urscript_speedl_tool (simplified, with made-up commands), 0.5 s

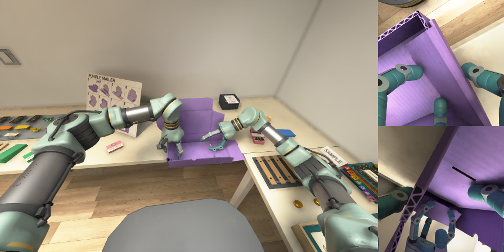R 87 467 439, -81 58 -6, 7 0 -100, 74, tips 0 -44 146, 41 23 147, -38 22 146. L -70 473 385, 0 100 0, -100 0 -9, 54, tips 0 37 147, 28 -18 147, -29 -18 147. Base. Head -7 40. Camera 515, 0 65 76, 100 0 0

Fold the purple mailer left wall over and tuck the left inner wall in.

right: speedl(in_tool([0.000, 0.001, 0.000, 0.00, 0.00, 0.00]), a=5)
right: rq_move(101)
right: set_thumb([0.000, 0.000, 0.000])
right: set_index([-0.003, -0.001, 0.002])
right: set_middle([0.000, 0.000, 0.000])
left: speedl(in_tool([0.000, 0.013, 0.021, 0.00, 0.00, 0.00]), a=5)
left: rq_move(255)
left: set_thumb([0.000, -0.059, -0.029])
left: set_index([-0.070, 0.041, -0.047])
left: set_middle([0.071, 0.042, -0.046])
set_base([0.000, 0.000, 0.000])
set_head([0.00, 0.00])
